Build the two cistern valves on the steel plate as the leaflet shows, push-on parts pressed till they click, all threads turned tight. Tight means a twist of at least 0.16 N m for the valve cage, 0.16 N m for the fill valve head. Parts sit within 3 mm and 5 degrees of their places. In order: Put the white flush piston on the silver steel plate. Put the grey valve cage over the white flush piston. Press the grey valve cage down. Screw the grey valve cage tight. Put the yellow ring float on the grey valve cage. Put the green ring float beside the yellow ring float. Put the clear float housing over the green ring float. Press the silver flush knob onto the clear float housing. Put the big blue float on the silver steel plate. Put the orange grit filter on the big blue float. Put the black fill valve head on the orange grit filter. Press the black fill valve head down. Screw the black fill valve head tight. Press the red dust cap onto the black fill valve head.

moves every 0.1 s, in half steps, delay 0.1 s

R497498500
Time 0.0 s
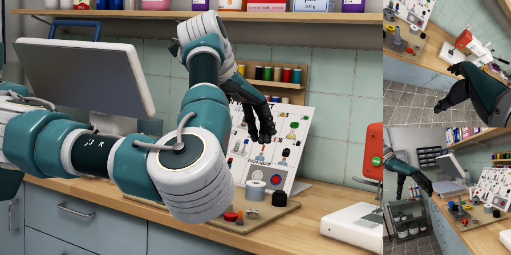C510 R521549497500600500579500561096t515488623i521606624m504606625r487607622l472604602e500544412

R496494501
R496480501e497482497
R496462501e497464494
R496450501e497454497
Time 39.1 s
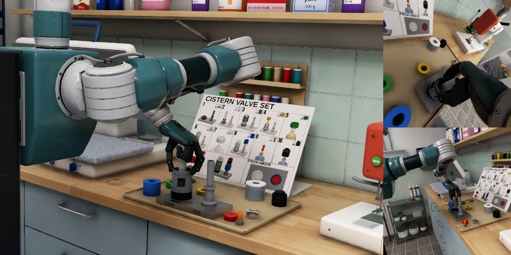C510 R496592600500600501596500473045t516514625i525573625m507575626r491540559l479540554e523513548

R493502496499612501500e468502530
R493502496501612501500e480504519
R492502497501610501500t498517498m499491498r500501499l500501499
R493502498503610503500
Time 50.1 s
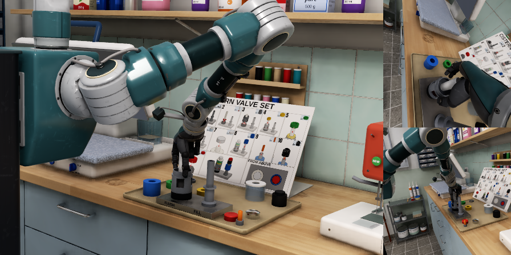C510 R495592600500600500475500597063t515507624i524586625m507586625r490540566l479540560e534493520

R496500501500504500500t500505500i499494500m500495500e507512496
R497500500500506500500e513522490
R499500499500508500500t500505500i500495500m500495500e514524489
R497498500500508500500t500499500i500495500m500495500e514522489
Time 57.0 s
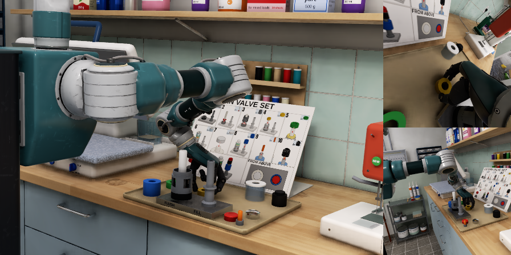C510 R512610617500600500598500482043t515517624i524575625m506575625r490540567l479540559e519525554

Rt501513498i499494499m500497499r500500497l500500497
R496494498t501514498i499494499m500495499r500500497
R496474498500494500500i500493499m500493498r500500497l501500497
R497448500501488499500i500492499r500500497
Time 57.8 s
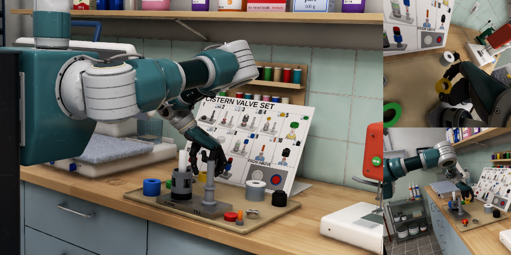C510 R512595617500600501600500498040t515519624i524574625m506574625r490540560l479540554e523514549

R468394470500450500500
R449410452499450501500
R436432439499456499500r499501499l500501499
R435456438499464499500
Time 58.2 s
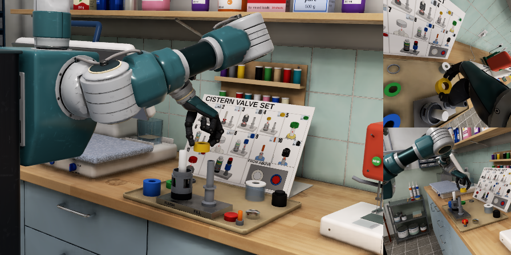C510 R506573611500600501594500533040t515519624i524574625m506574625r491541557l479541552e528499536

R449488452499474501500
R467512471499482501500r500502499
R482516487
hold
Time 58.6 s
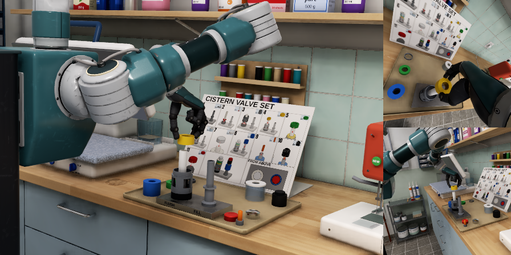C510 R496568600500600501585500553040t515519624i524574625m506574625r490542557l478542552e530496530

hold
hold
R496508498503500500500
R496514498506500500500
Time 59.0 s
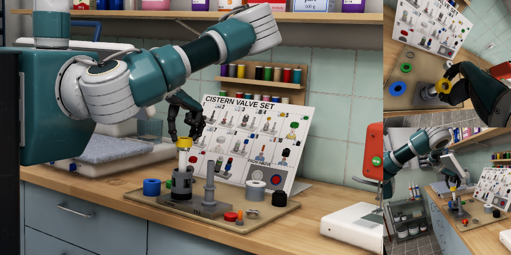C510 R495569600500600500585500553040t515519624i524574625m506574625r490543556l478542551e530496530

R496514498504500502500
R497512500
R496516498
R496522498
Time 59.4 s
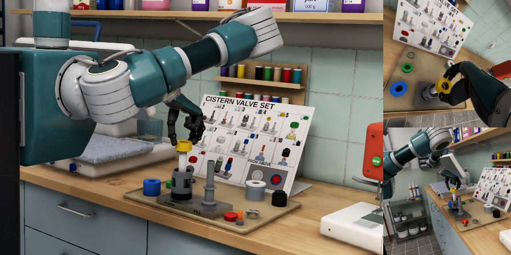C510 R495572600499600503585499553040t515519624i524574625m506574625r490543556l478542551e531498530

R497532500
R497540500
R497544500
R497544500501500499500
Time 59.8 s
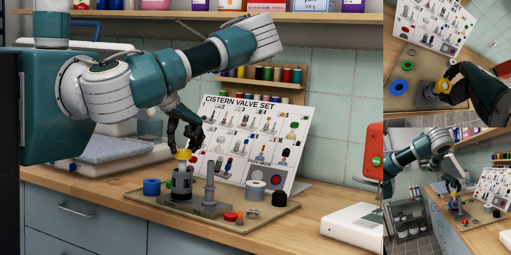C510 R495579600499600503585499553040t515519624i524574625m506574625r490543556l478542551e531501532

R497536500
R497526500
R497520500e498508507
R497516500e497504506
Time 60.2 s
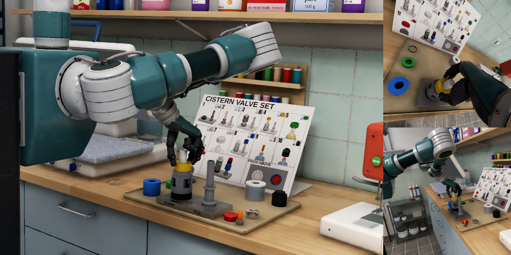C510 R495587600500600503585498553040t515519624i524574625m506574625r490543556l478542551e532506534

R497508500
hold
hold
hold
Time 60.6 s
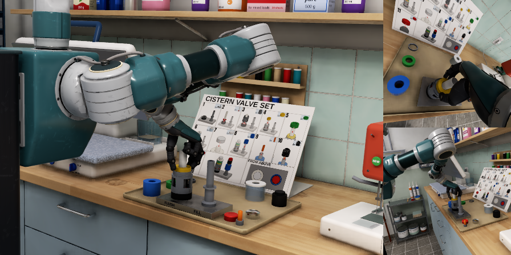C510 R495589600500600503585499553040t515519624i524574625m506574625r490543556l478542551e531507535

hold
Rt501507499i500497499m500497499
R497498500t499500500i500499500m500499500
R497496500t500499500i500501500m500501500
R496492501t500499500i500502500m500502500
R494476508497498500500t500499500i500503500m500503500
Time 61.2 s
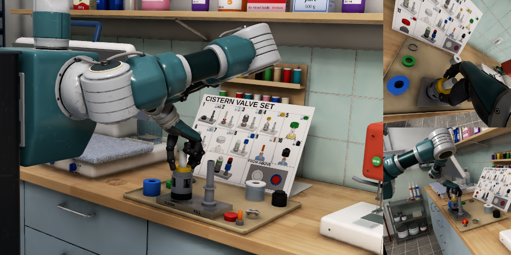C510 R495589600500600503585499553043t515517624i524574625m506575625r490543556l478542551e531506535

R492464521496494498500t500498500i500503500m500503500
R486486555496490498500t500492500i500508500m500508500r500498503l500499502
R481518587497486500500t500491500i500509500m500508500r500497504l501497503
R478542607497480500500m500506500r500500505l500498505
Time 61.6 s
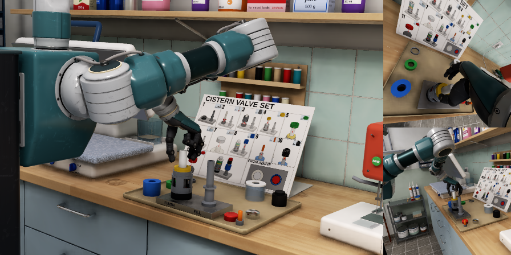C510 R494584605500600501582499557051t515514624i524579625m506580625r490542557l478541552e529504538

R476550611500478500500r500500504l500499503
R476552606501480499500r500500502l500500502
R480550591501484499500r500500502l501500502
R484550565503488500500r500500502
